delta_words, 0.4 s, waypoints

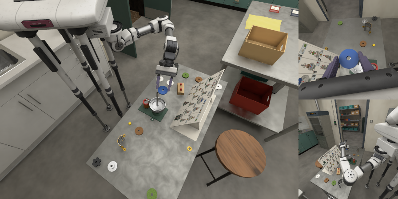R 49 638 490, -19 70 -69, -96 -1 26, 55. Base. Camera 928, -4 84 54, 100 5 0

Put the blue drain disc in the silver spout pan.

R right 10 down 3 away 26 cw 2 close 7 B499500500
